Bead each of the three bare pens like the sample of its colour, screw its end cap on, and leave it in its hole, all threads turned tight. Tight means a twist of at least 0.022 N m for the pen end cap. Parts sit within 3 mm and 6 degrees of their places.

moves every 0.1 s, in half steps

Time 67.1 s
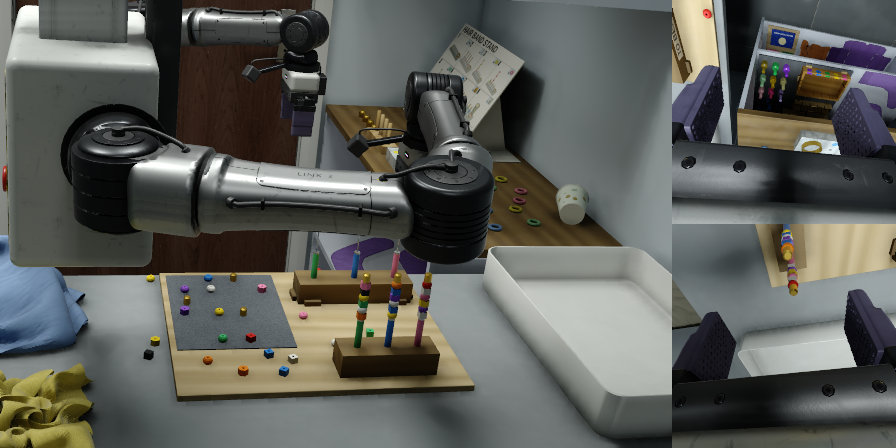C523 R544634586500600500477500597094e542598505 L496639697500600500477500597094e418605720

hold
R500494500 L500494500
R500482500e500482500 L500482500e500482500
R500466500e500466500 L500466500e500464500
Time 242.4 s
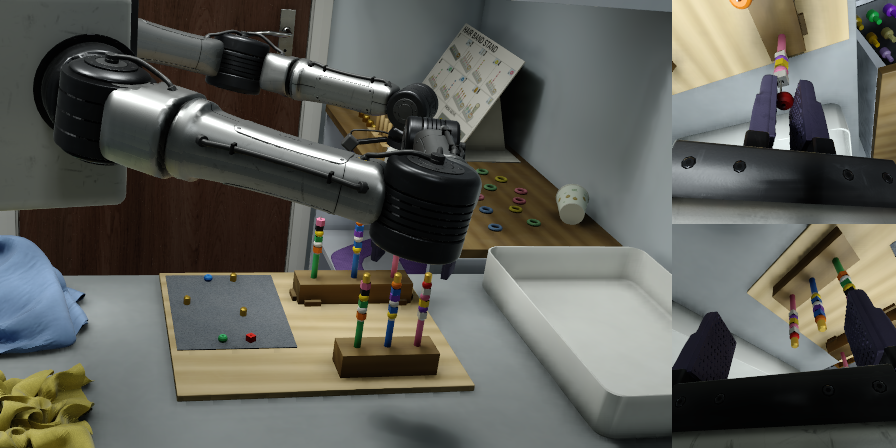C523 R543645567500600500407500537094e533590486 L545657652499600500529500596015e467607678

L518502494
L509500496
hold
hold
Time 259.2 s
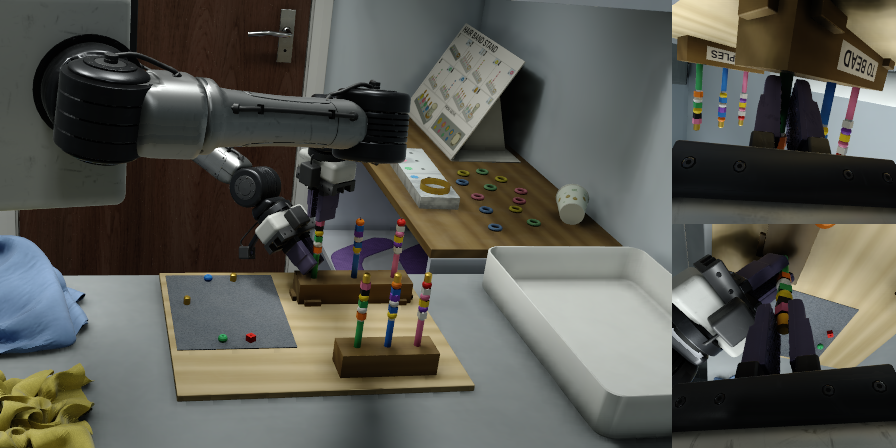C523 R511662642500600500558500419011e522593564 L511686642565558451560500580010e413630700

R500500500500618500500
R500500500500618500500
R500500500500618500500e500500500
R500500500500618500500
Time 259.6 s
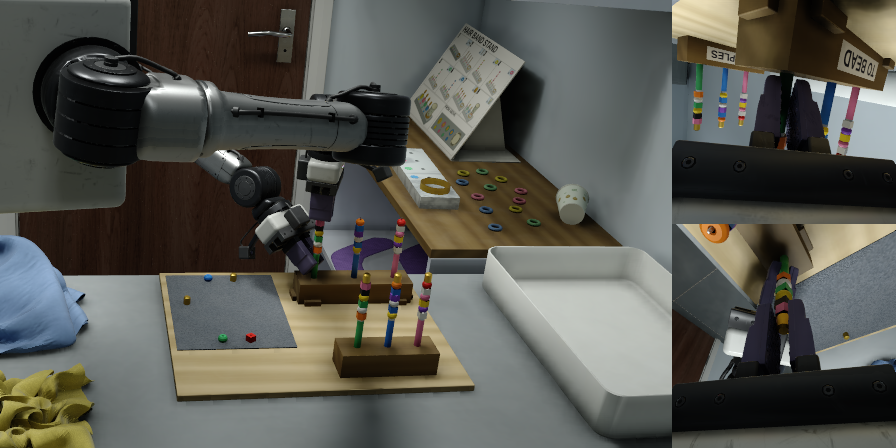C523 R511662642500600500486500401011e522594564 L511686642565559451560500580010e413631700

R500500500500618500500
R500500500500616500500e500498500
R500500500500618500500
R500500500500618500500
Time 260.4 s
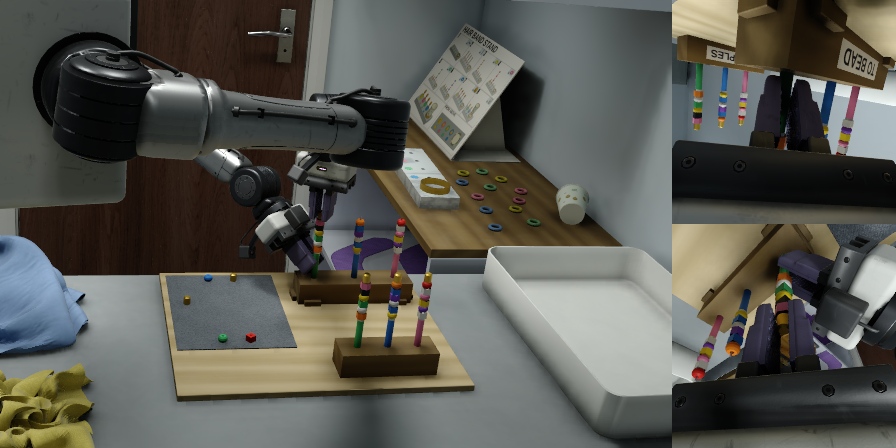C523 R511662642500600500409500541011e522595564 L511686642565558451560500580010e413630700

R500502500500618500500
R500500500500618498500
R500500500500618498500e500502500
R500500500502616500500
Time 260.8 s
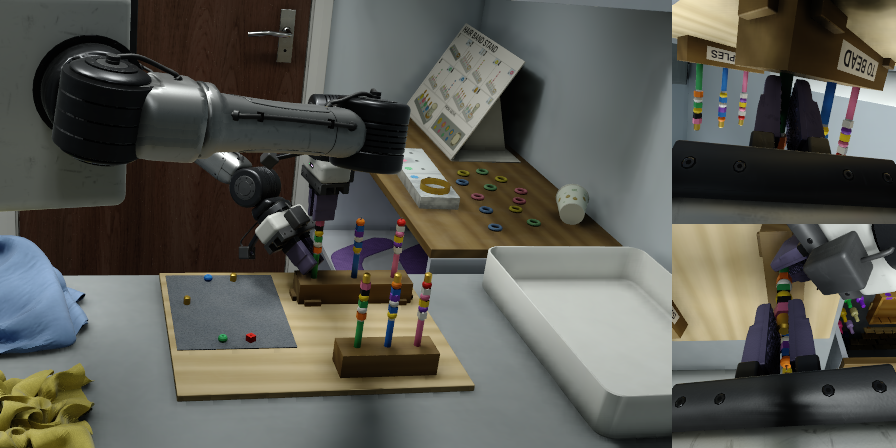C523 R511662642500600500473501596011e522596563 L511686642565558451560500580010e413631700

R500500500502616500500
R500500500500618500500e499508498
R500500500500618500500
R500500500500610500510e500502498
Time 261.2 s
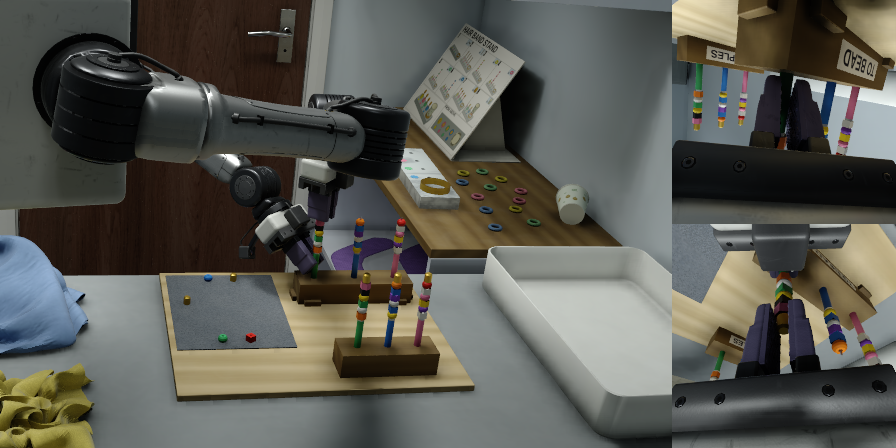C523 R511662642500600500556500583011e522598563 L511686642565559451560500580010e413630700

R500500500500570500508
R500500500
hold
R500500500502500500500
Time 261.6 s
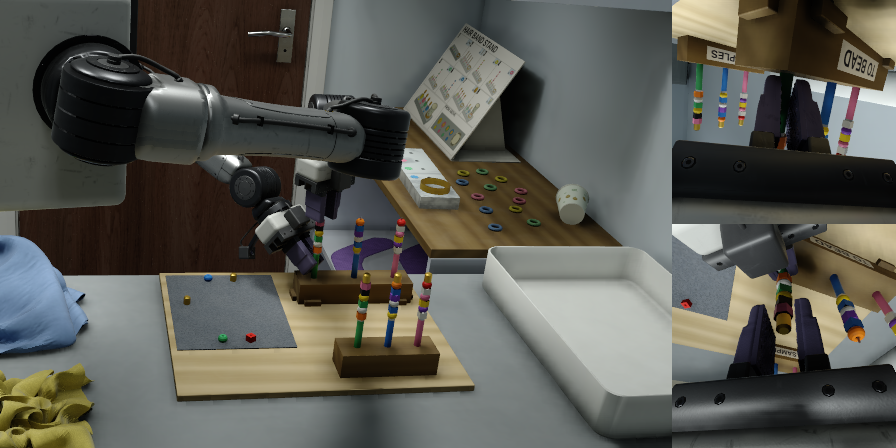C523 R511662642500600499572500570020e522598563 L511686642565558451560500580010e413630700

hold
R500500500500492500500
R500500500500452500500
R500500500500408500500
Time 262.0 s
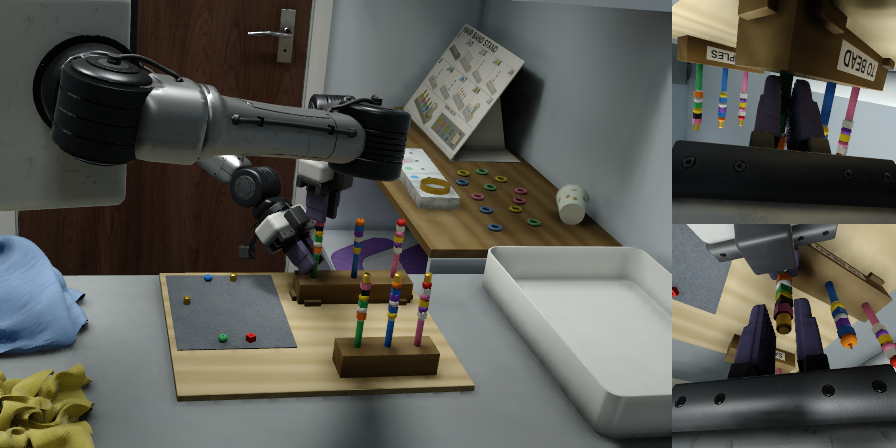C523 R511662642500600500553500585019e522598563 L511686642565558451560500580010e413630700

R500500500500386498500e501488504
R500500500500382498500
R500500500500382500500
R498500500498382500500e500492502
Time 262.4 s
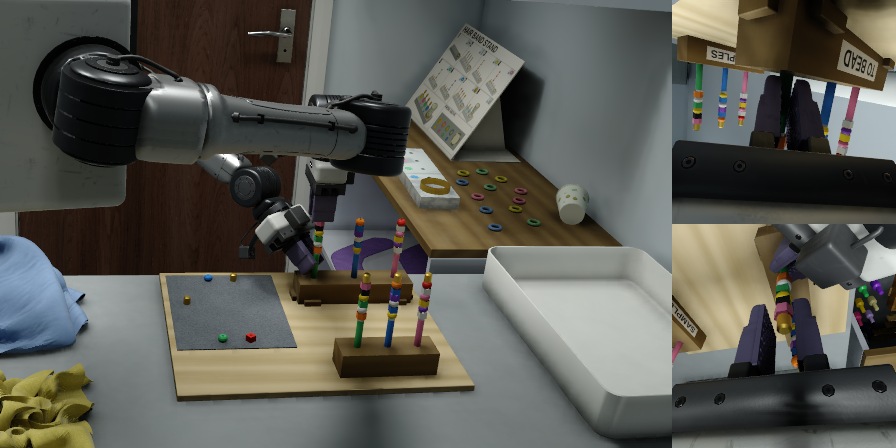C523 R511662642500600500469500595019e522597563 L511686642565558451560500580010e413631700

R500500500498384500500
R500500500500382500500
R500500500500382500500e500496500
R500500500500382500500
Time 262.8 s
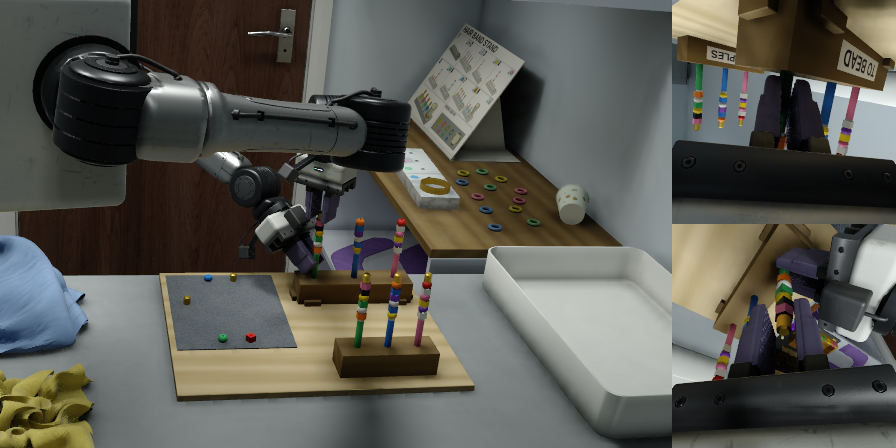C523 R511662642500600500407500538019e522596563 L511686642565558451560500580010e413631700

R500500502500382500500
R500502500500382500500e500496502
R500500500500384500500
R500498500500384498500 L500500500
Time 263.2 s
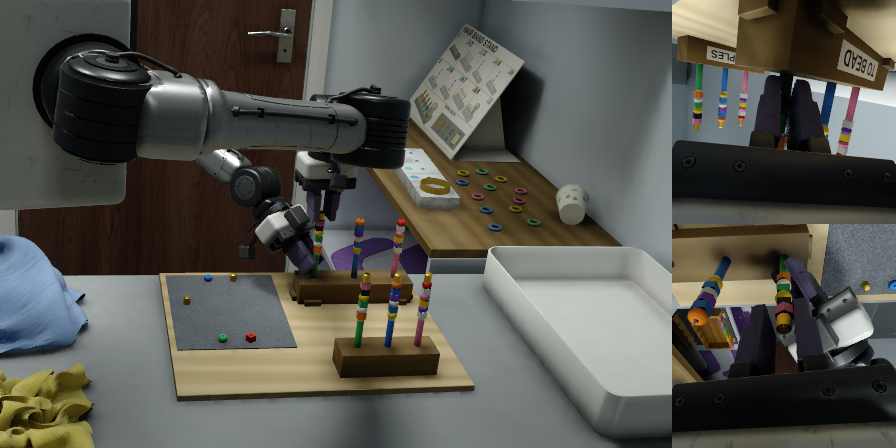C523 R511662642500600500407500463019e522595564 L511686642565558451560500580010e413630700

R500500500500382498500e500496500
R500500500498382500500
R500500500498382500500e499492504
R500500500500382500500
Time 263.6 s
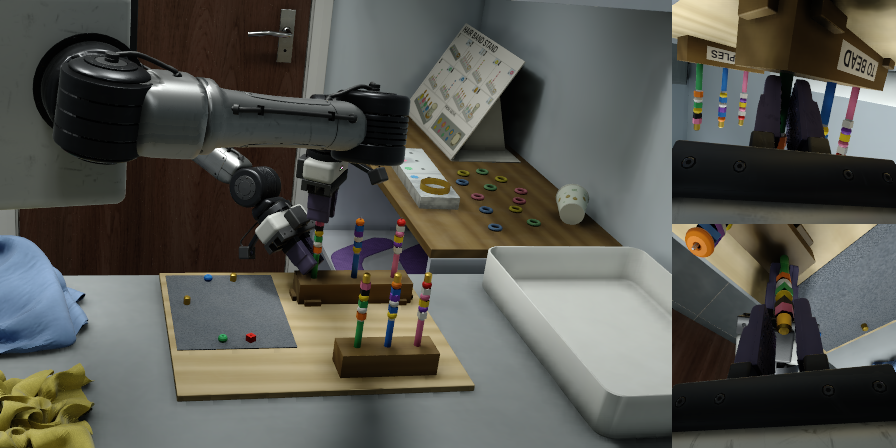C523 R511662642500600500468500405019e522594564 L511686642565558451560500580010e413630700

R500500498500382500500
R500500498500382500500e500498500
R500500500500384500500
R501500502500384500500e500494502
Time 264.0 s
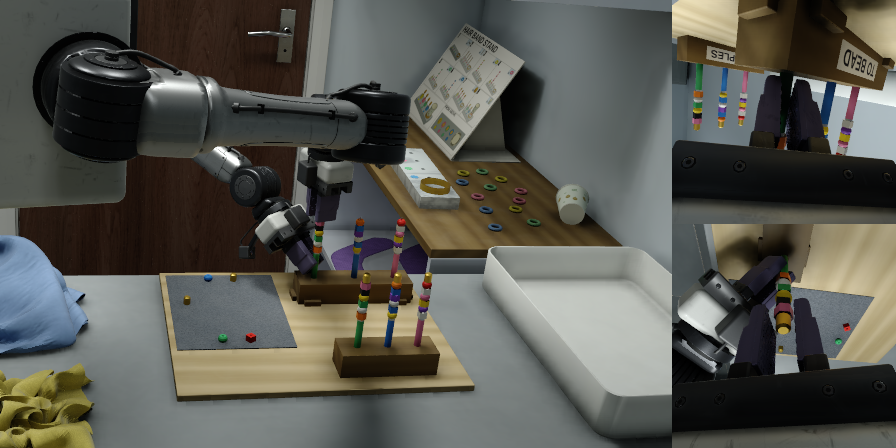C523 R511662642500600500561500421019e522594564 L511686642565558451560500580010e413630700

R500500500500382500500
R500498500500390500488
R500500500500430500500
hold
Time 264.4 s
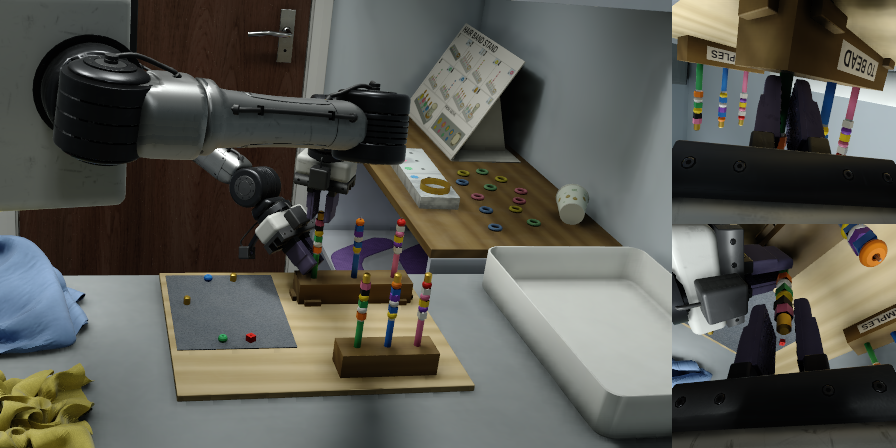C523 R511662642500600500596500473019e522594564 L511686642565558451560500580010e413630700

R500500500500496500500
hold
hold
hold
hold
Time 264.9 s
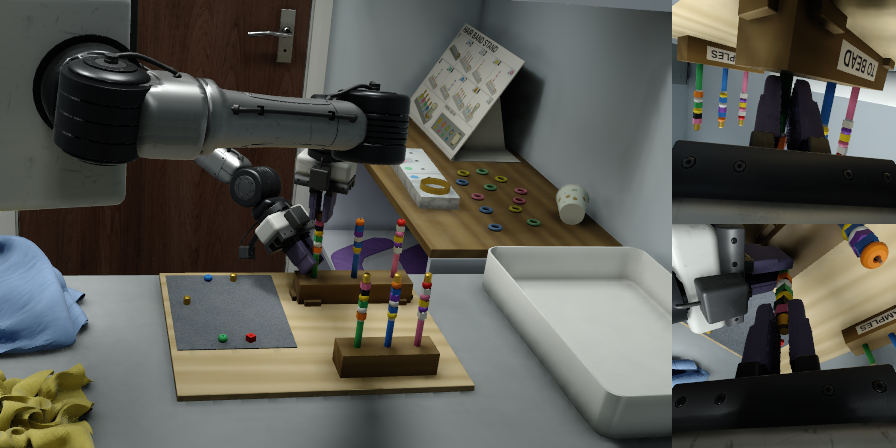C523 R511662642500600500596500473011e522594564 L511686642565558451560500580010e413630700

R500500500500548500500e500494502
R500500500500598500500
R500500500500616500500
R500500500500616500500e500502500
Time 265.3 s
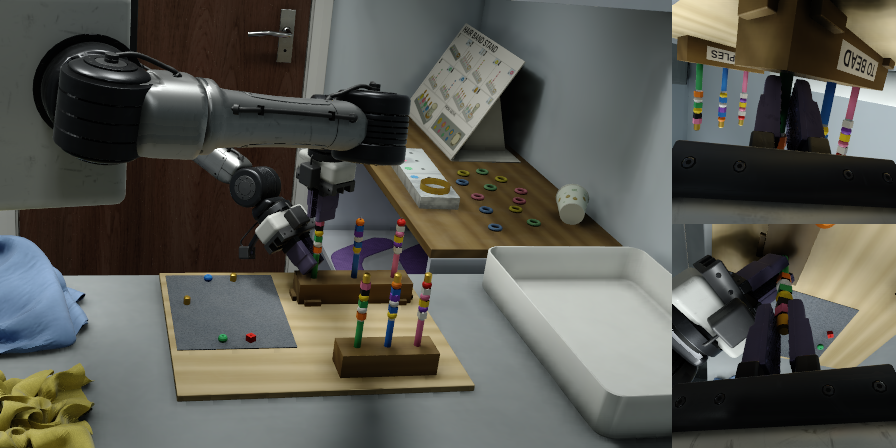C523 R511662642500600500567500426011e522594564 L511686642565558451560500580010e413630700

R500500500500618500500
R500500500500618500500e500498500
R500500500500618500500
R500500500500618500500
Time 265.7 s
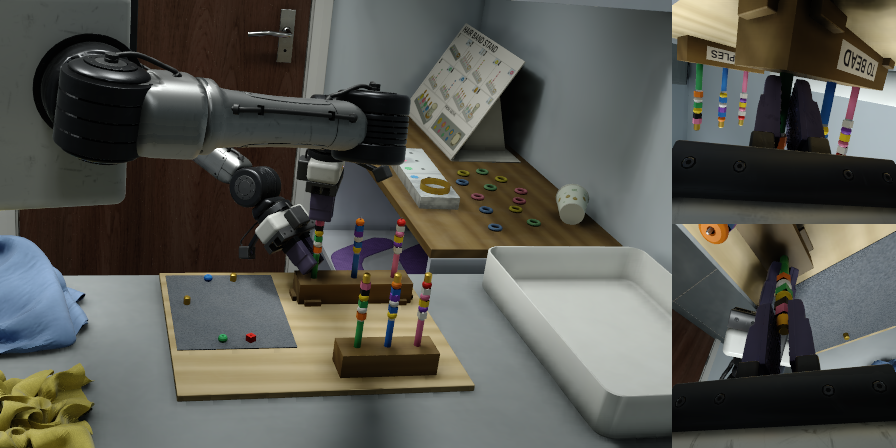C523 R511662642500600500475500403011e522594564 L511686642565558451560500580010e413630700

R500500500500618500500e500502500
R500500500500618500500
R500500500500618500500
R500500500500618500500e500500498
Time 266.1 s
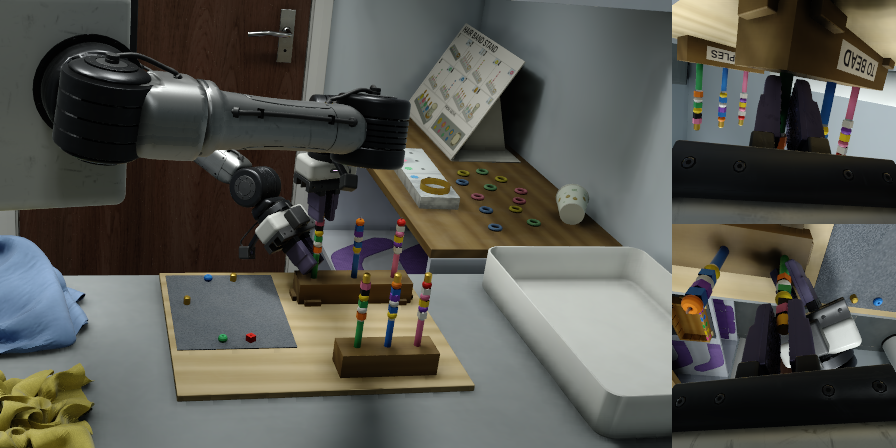C523 R511662642500600500410500457011e522595564 L511686642565558451560500580010e413630700

R500500500500618500500
R500500500500618500500
R500500500502616500500e500504498
R500500500500616500500
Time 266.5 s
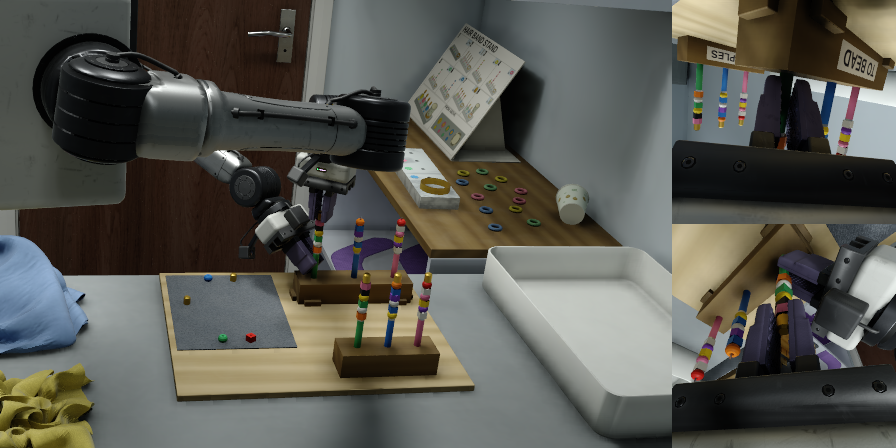C523 R511662642500600500405500531011e522596563 L510686642565558451560500580010e413630700

R500500500500618500500
R500500500500618500500e500504500
R500500500500618500500
R500500500500618500500e500502500
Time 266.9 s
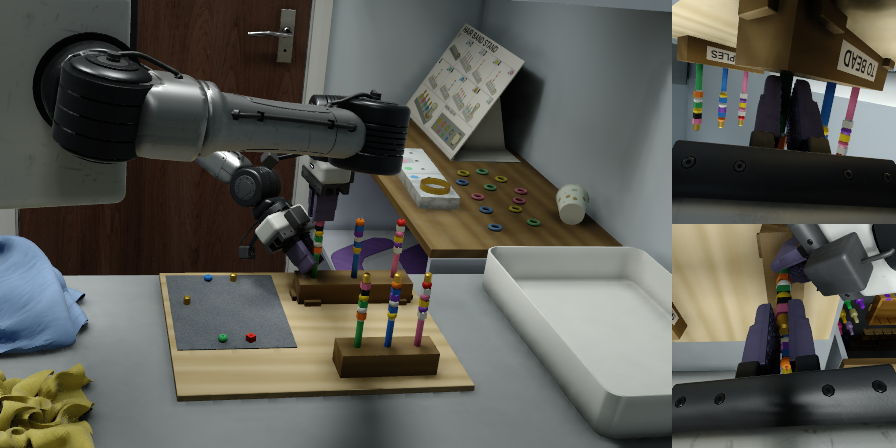C523 R511662642500600500473500596011e522597563 L511686642565558451560500580010e413630700

R500500500500618500500
R500500500500618498500
R500500500500618498500e500504498
R500500500500608500510
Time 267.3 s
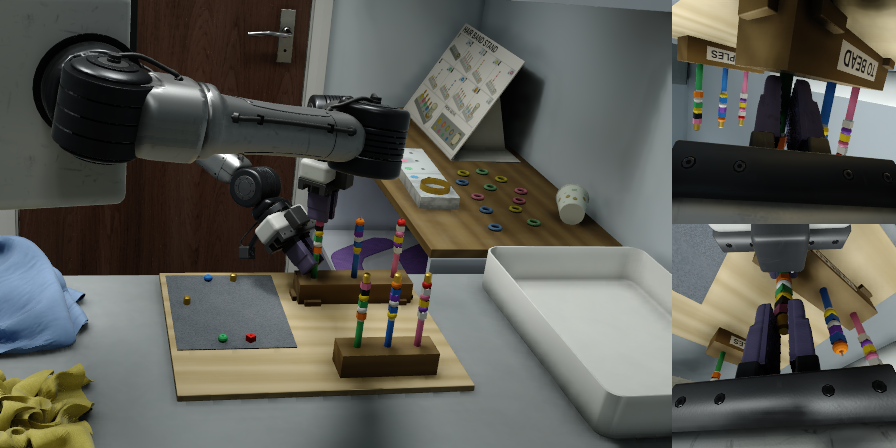C523 R511662642500600500547500588011e522598563 L511686642565558451560500580010e413630700

R500500500500568500508
R500500500500526500500
hold
R500500500502492500500
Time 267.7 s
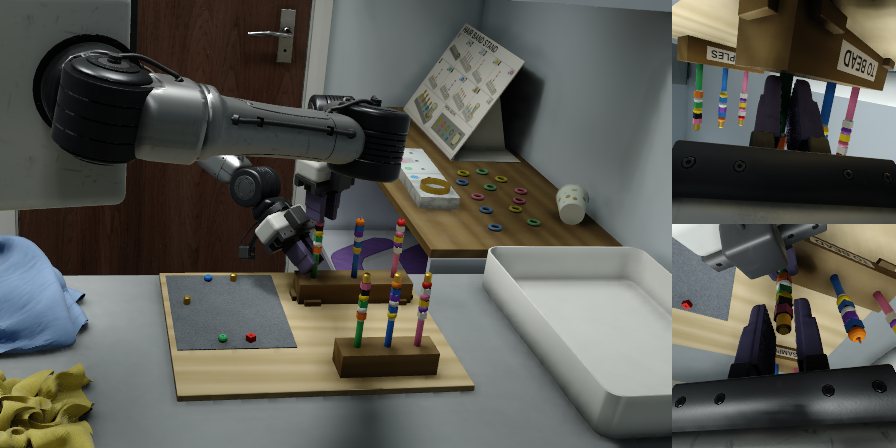C523 R511662642500600500572500570019e522599563 L511686642565558451560500580010e413630700

R500500500500450500500e501490502
R500500500500408500500
R500498500500386500500
R500500500500382500500e500492500
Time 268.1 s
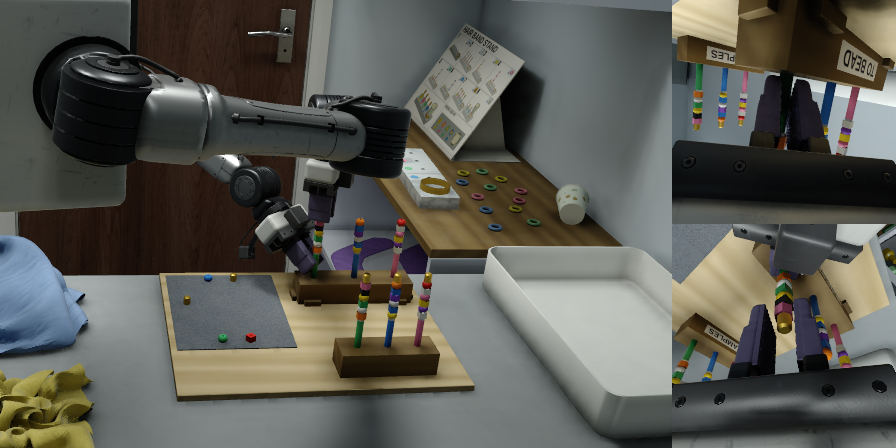C523 R511662642500600500524500597019e522598563 L511686642565558451560500580010e413631700

R500500500500382500500
R500500500500382500500
R500502500500382500500e500496502
R500500500500382500500
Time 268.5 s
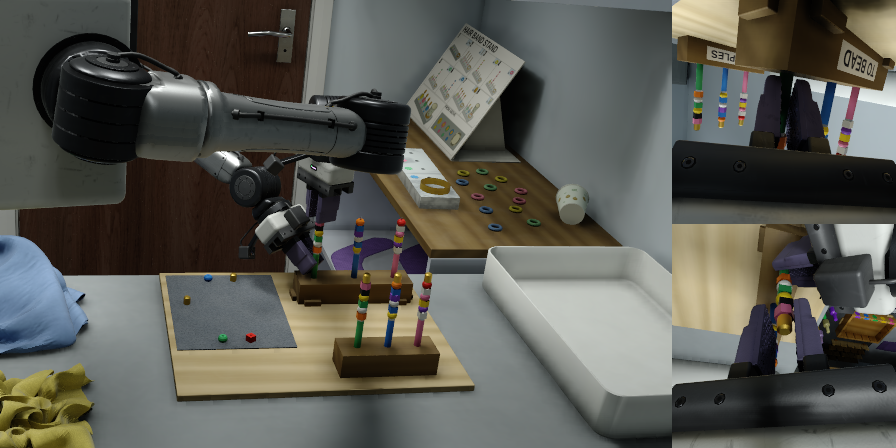C523 R511662642500600500432500573019e522596563 L511686642565558451560500580010e413630700

R500498500500382500500
R500500500500382500500e501492502
R500500500500384498500
R500500500500384498500
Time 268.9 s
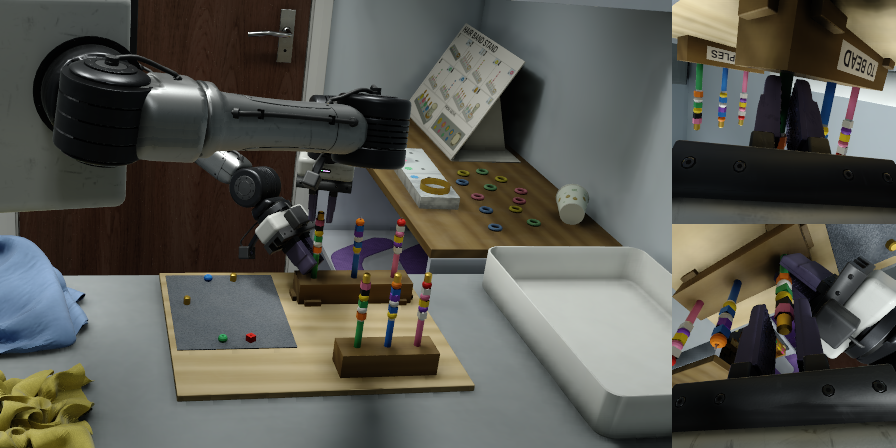C523 R511662642500600501400500496019e522595563 L511686642565558451560500580010e413631700

R500500500498382500500e498498501
R500500500498382500500
R500500502500382500500e500492502
R500502500500382500500
